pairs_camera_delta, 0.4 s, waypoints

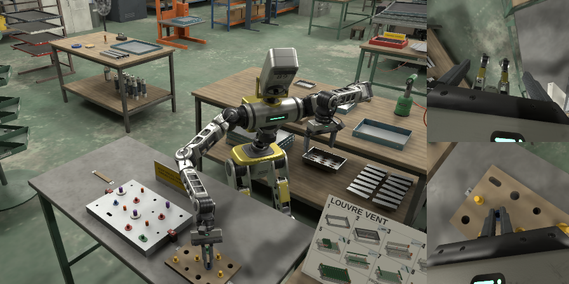R -18 440 1274, 9 99 -9, -99 7 -13, 10. L 432 20 1448, 0 87 50, -94 17 -29, 110. Base. Camera 1051, 0 -87 -50

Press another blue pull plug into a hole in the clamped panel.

R: position x=-5 y=-36 z=-8 rotation rx=+0.0 ry=+2.1 rz=+1.3 grip=-10
